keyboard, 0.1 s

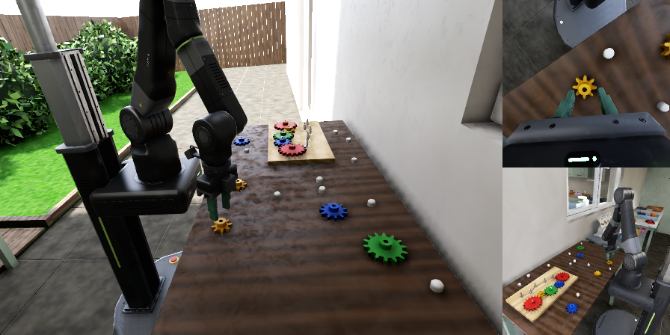R -118 431 602, -7 100 5, 51 0 86, 44. Base. Camera 490, -4 46 89, 100 8 0

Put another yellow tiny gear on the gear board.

> a1 f11 s2
